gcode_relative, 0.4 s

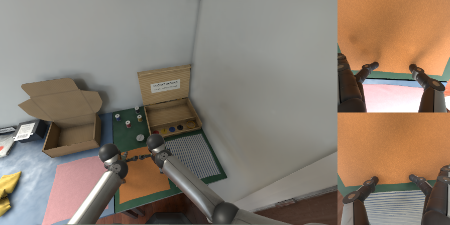R 430 45 18, 1 -5 -100, 97 23 0, 70, tips 0 -45 145, 23 101 131, 0 43 146, -23 100 132. L 380 239 22, 1 0 -100, -97 -24 -1, 70, tips 0 45 145, 23 -102 130, 0 -43 147, -23 -102 130. Base. Head 0 49. Camera 131 1 790, 65 0 -76, 0 -100 0

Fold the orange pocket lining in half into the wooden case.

T1 G91 G1 X-0.3 Y-0.3 Z-3.2 A0.0 B0.0 C0.0 S70.0
T2 G91 G1 X-0.3 Y0.0 Z-5.0 A0.0 B0.0 C0.0 S69.8
